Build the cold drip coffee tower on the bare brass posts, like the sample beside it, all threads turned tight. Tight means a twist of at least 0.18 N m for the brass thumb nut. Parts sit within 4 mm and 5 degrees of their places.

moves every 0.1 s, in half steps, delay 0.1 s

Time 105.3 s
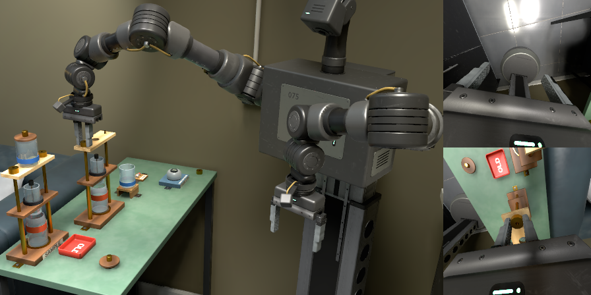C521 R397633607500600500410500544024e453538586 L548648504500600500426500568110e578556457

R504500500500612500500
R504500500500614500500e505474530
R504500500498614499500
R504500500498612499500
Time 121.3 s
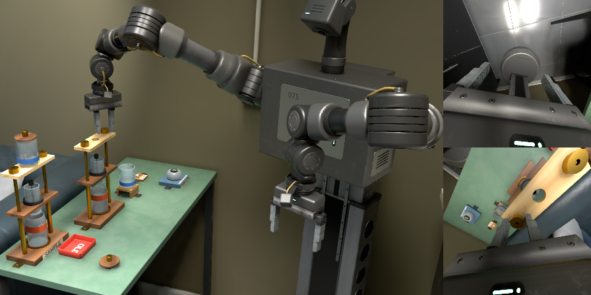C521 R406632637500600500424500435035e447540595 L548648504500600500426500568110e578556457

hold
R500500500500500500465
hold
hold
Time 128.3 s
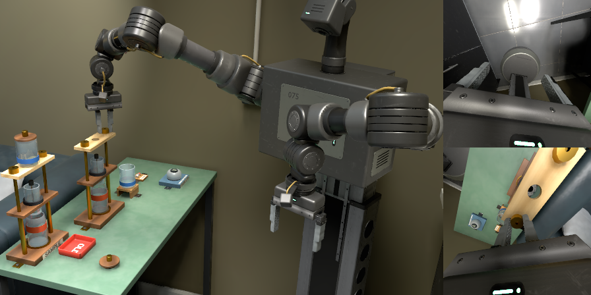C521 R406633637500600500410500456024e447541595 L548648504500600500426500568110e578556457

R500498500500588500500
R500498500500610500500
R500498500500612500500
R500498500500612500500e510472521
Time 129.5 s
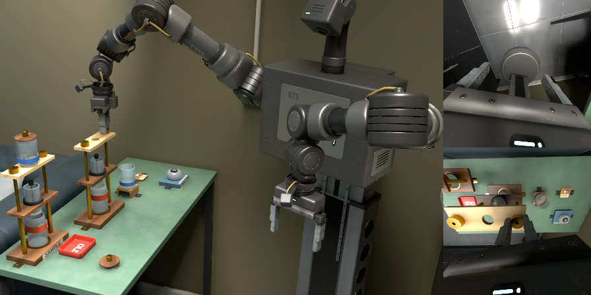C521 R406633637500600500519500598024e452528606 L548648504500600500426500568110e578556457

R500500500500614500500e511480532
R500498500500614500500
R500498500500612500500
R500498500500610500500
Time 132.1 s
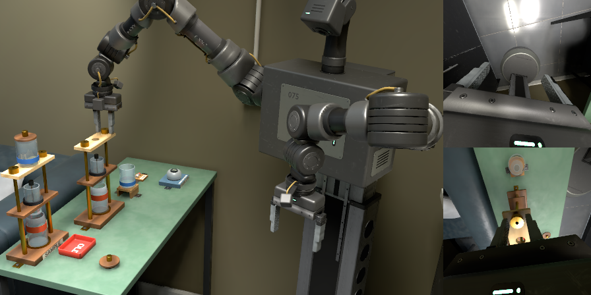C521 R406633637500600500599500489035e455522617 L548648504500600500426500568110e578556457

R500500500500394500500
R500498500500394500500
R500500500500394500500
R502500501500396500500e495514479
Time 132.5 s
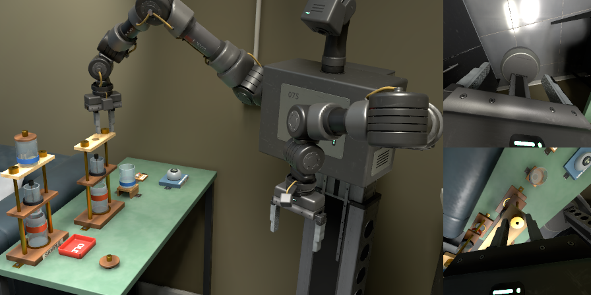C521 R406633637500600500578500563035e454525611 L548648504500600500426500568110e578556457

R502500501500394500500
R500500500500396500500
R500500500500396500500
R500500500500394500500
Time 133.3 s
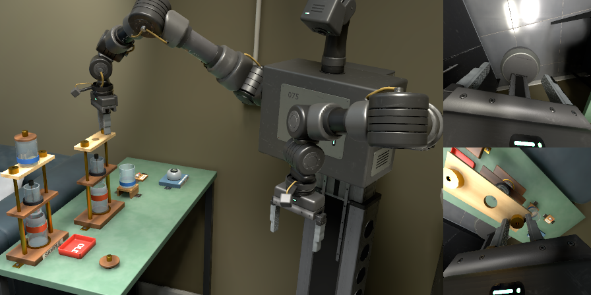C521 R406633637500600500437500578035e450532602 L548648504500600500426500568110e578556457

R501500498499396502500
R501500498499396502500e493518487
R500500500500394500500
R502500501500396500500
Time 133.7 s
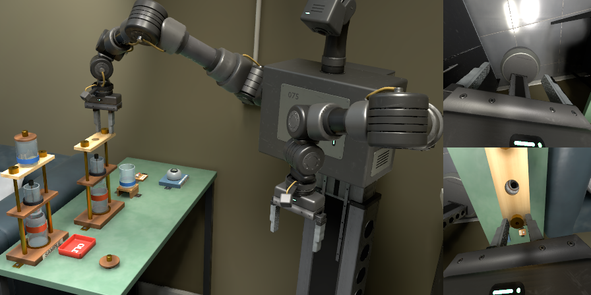C521 R406633637500600500401500510035e449537597 L548648504500600500426500568110e578556457

R500500500500404500500
R500500500500438500500
hold
hold
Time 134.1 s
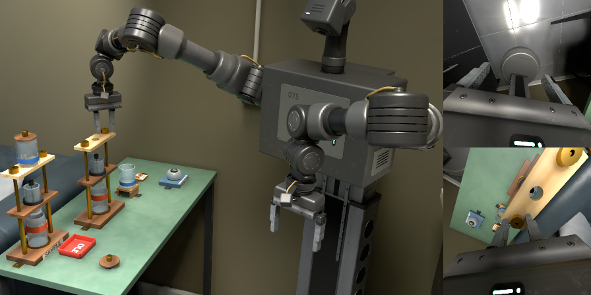C521 R406633637500600500415500448035e447542594 L548648504500600500426500568110e578556457

R502498501500500500465
hold
R500500500
hold
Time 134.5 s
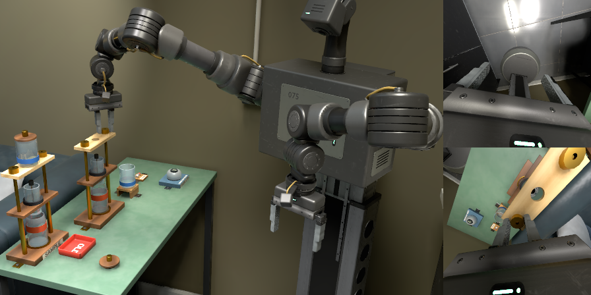C521 R406633637500600500416499446025e447542594 L548648504500600500426500568110e578556457

R500500500500508500500
R500500500500548500500e504486509
R500500500501590498500
R500500500500608500500
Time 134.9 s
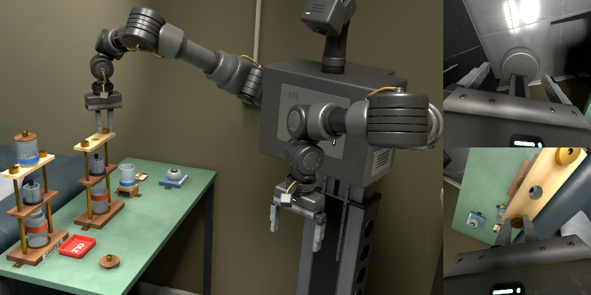C521 R406633637500600500409500460024e447540595 L548648504500600500426500568110e578556457

R500500500500612500500e510474521
R500500500498612499500
R500500500498612499500
R500500500500612500500
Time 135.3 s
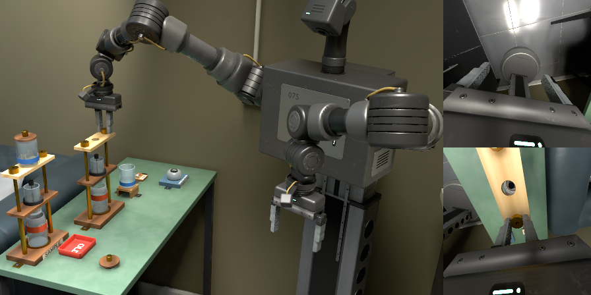C521 R406633637500600500408500539024e449535599 L548648504500600500426500568110e578556457

R500500500500612500500
R500500500498612499500e509476527
R500500500498612499500
R500500500500612500500
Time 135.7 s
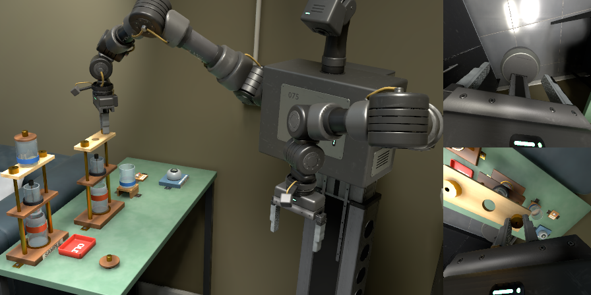C521 R406633637500600500467500595024e451531603 L548648504500600500426500568110e578556457

R500500500500612500500e510478530
R500500500500612500500
R500500500500612500500
R500500500500614500500
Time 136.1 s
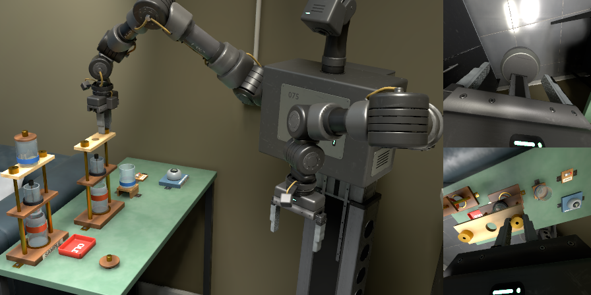C521 R406633637500600500548500588024e453526609 L548648504500600500426500568110e578556457

R500500500500612500500
R500500500500612500500e509484536
R500500500500612500500
R500500500500614500500
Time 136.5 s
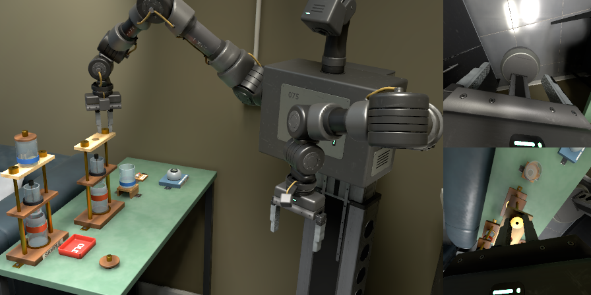C521 R406633637500600500597500523024e455523615 L548648504500600500426500568110e578556457

R500500500500612500500
R500500500500612500500
R500500500500604500500
R500500500500564500500
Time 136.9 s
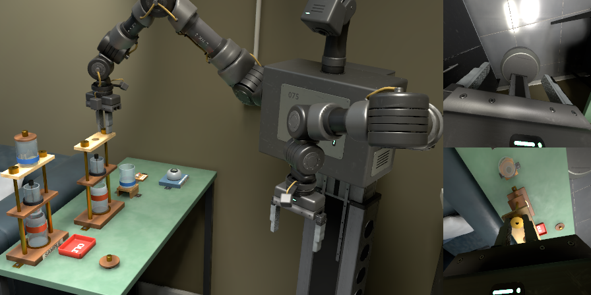C521 R406633637500600500582500442024e456521622 L548648504500600500426500568110e578556457

R500500500499524502500
hold
R500500500500500500500
hold
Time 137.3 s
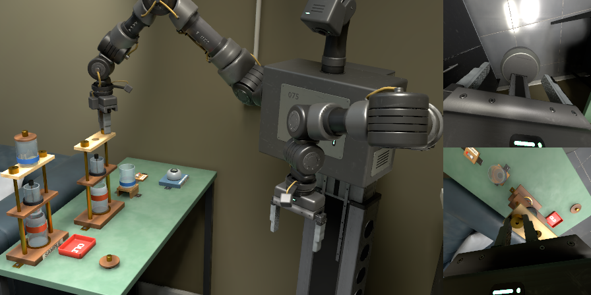C521 R406633637500600500562500421024e457520624 L548648504500600500426500568110e578556457

hold
R500500500500500500511
hold
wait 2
R500500500500492500500
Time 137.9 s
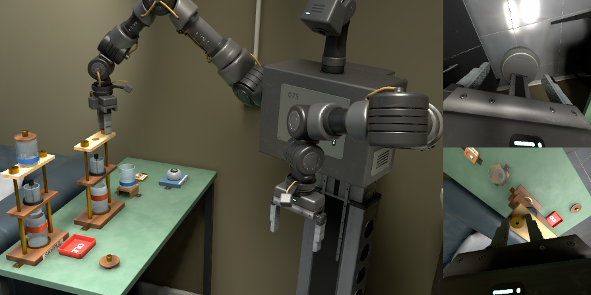C521 R406633637500600500562500421035e457520624 L548648504500600500426500568110e578556457

R500500500500456500500
R500500500500418500500e496504482
R501500498500398500500
R500500500500394500500
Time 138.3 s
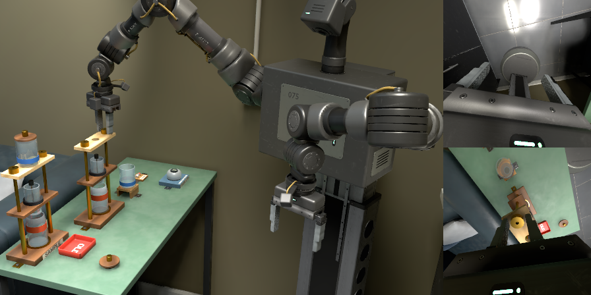C521 R406633637500600500588500453035e456521621 L548648504500600500426500568110e578556457

R500500500500396500500
R500500500500396500500
R500500500500394500500
R500498500499394502500e495510479
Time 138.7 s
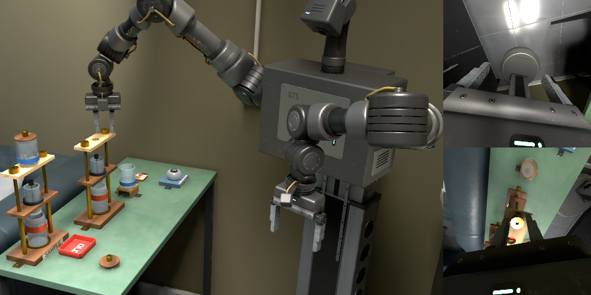C521 R406633637500600500596500529035e454523615 L548648504500600500426500568110e578556457

R501500498499394502500
R502500501500396500500
R502500501500396500500
R500500500500396500500
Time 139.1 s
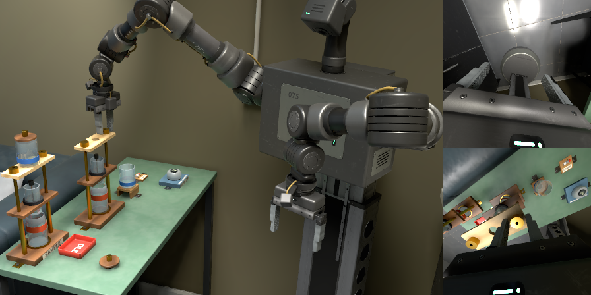C521 R406633637500600500547500588035e453526609 L548648504500600500426500568110e578556457

R500500500500396500500e492516480
R500500500500396500500
R500500500500396500500
R500498500500396500500
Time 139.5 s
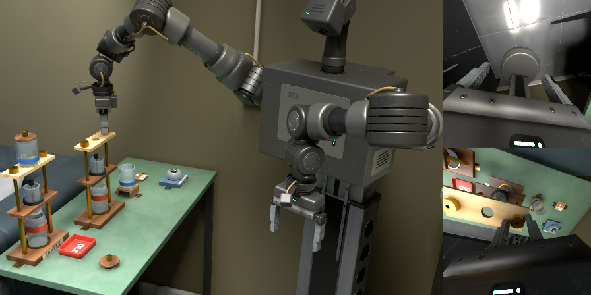C521 R406633637500600500471500596035e451530604 L548648504500600500426500568110e578556457

R500500500500394500500e493518483
R502500501500396500500
R502500501500394500500
R500500500500396500500
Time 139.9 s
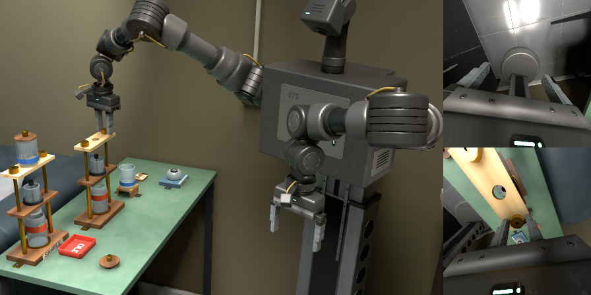C521 R406633637500600500412500547035e450534599 L548648504500600500426500568110e578556457

R500500500500396500500
R500500500500394500500e494518490
R500500500500394500500
R502500501500404500500
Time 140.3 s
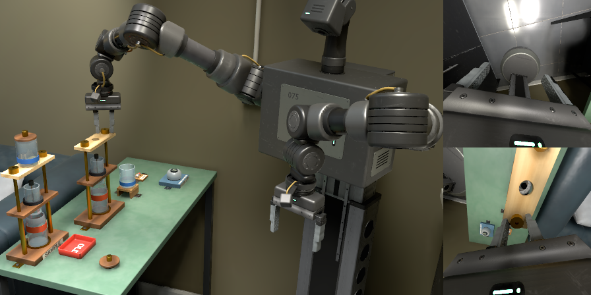C521 R406633637500600500404500471035e448539596 L548648504500600500426500568110e578556457

R502500501500440500500
R500500500498478499500
hold
R500500500500500500465
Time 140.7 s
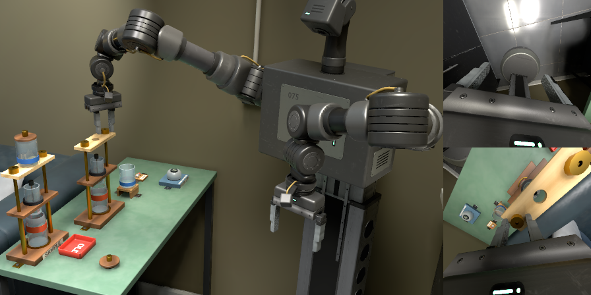C521 R406633637500600500422500438035e447542594 L548648504500600500426500568110e578556457

hold
hold
hold
R501498498500508500500
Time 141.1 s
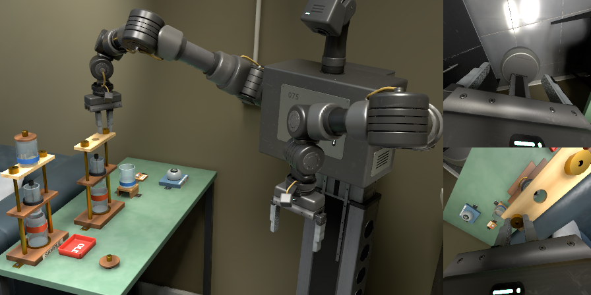C521 R406633637500600500422500438024e447542594 L548648504500600500426500568110e578556457

R500498500500548500500
R500498500500588500500
R500498500500608500500e510472516
R500498500500612500500
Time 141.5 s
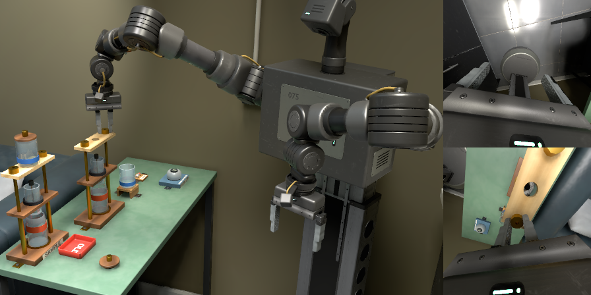C521 R406633637500600500403500477024e447541595 L548648504500600500426500568110e578556457

R500498500500612500500
R500498500500612500500
R500498500500612500500e511472523
R500498500500612500500
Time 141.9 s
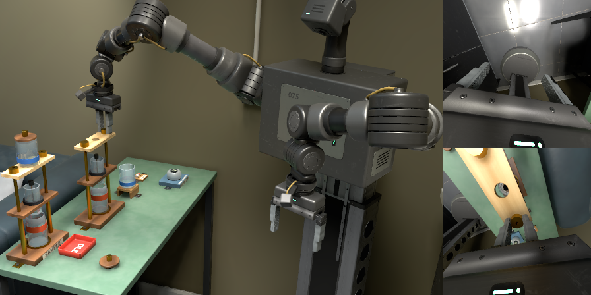C521 R406633637500600500418500558024e449535599 L548648504500600500426500568110e578556457

R500498500500612500500
R500498500500612500500
R500498500500612500500e510478530
R500498500500612500500
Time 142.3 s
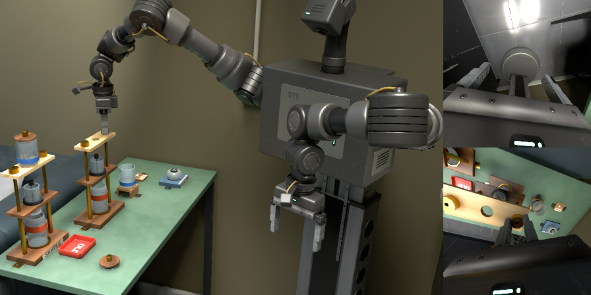C521 R406633637500600500488500599024e451530603 L548648504500600500426500568110e578556457

R500498500500610500500
R500500500500612500500
R500498500500612500500
R500498500500612500500e510480534
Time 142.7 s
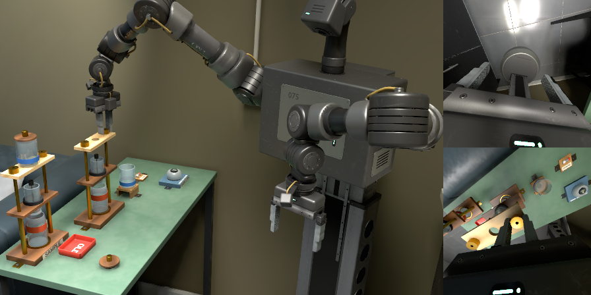C521 R406633637500600500566500575024e453526609 L548648504500600500426500568110e579556457

R500498500500612500500
R500498500500612500500
R500500500500612500500
R500500500500614500500
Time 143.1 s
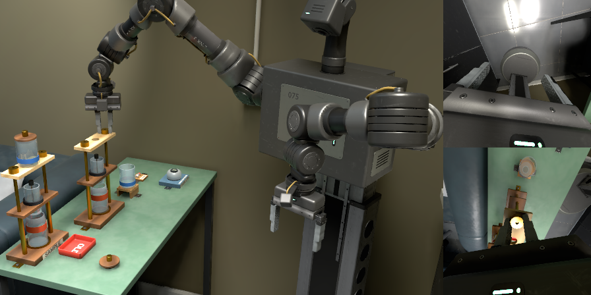C521 R406633637500600500600500502024e455523615 L548648504500600500426500568110e578556457

R500500500500612500500
R500498500500604500500
R500498500500566500500
hold
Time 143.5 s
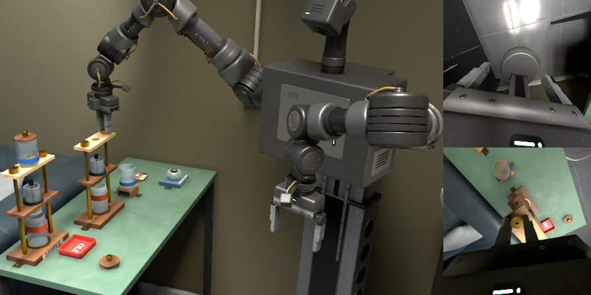C521 R406633637500600500573500431024e456521622 L548648504500600500426500568110e578556457

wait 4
R502496501
hold
hold
hold
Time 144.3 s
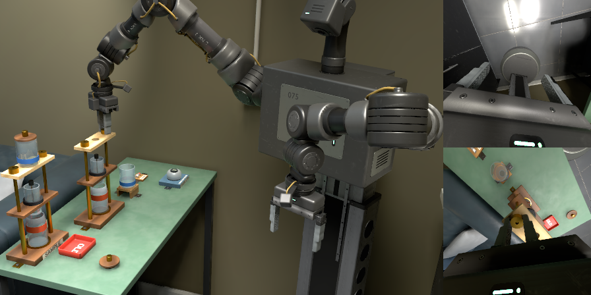C521 R406633637500600500570500428024e456521622 L548648504500600500426500568110e578556457

R502496501500500500511
hold
hold
hold
R500500500500478500500e501500503
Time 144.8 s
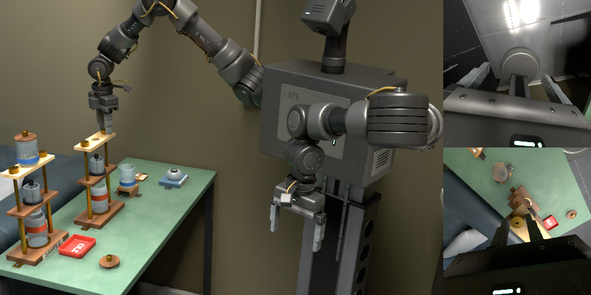C521 R406633637500600500570500428035e456520622 L548648504500600500426500568110e578556457

R500502500500436500500
R500500500500406500500
R501500498500396500500
R501500498500418500500
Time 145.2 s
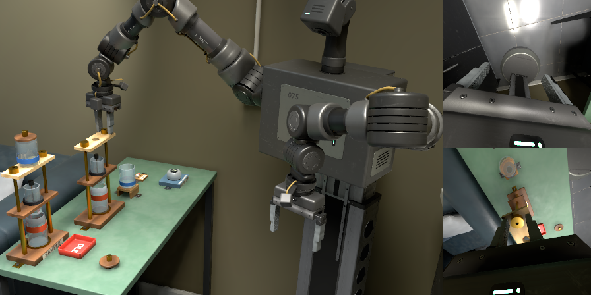C521 R406633637500600500592500462035e456521620 L548648504500600500426500568110e578556457

R500500500500460500500
hold
hold
R502500501499502502465
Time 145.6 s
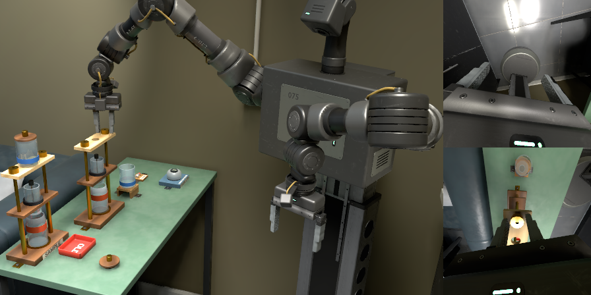C521 R406633637500600500600500499035e455522616 L548648504500600500426500568110e578556457

hold
R501498498500500500500
hold
hold
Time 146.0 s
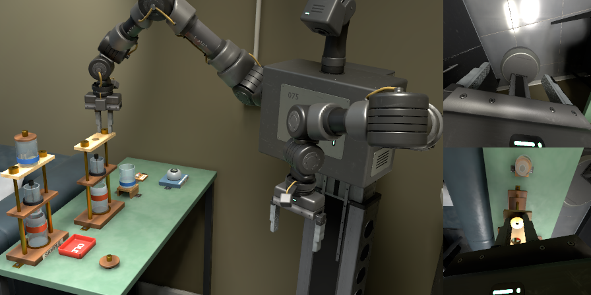C521 R406633637500600500600500498024e455522616 L548648504500600500426500568110e578556457

hold
R501498498500508500500
R501498498500518500500
R501498498500524500500
R501498498500528500500
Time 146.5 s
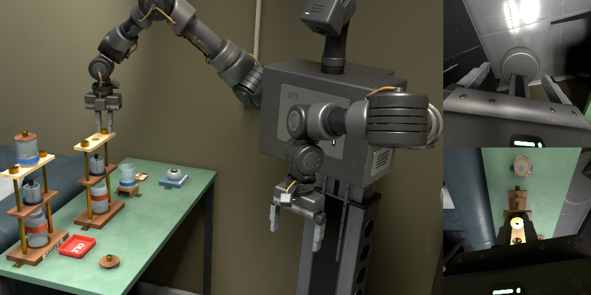C521 R406633637500600500600500492024e455522617 L548648504500600500426500568110e578556457

R501498498500528500500
R501498498500528500500
R501498498498528499500
R501498498498526499500
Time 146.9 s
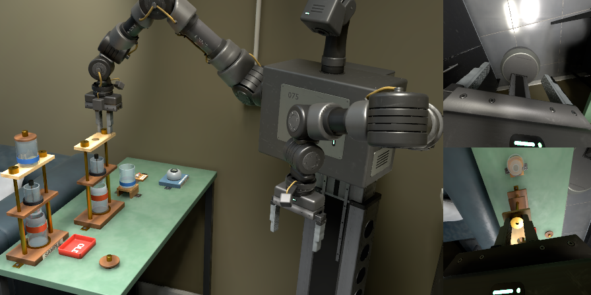C521 R406633637500600500596500472024e456522618 L548648504500600500426500568110e578556457

R501498498500526500500
R501498498500528500500e502496514
R501498498500524500500
R501498498500516500500
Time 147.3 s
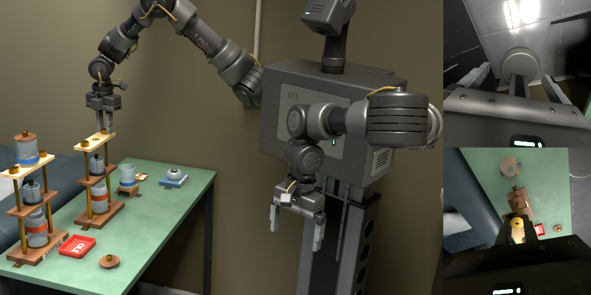C521 R406633637500600500588500453024e456521620 L548648504500600500426500568110e578556457

R500500500500496500500
hold
hold
hold
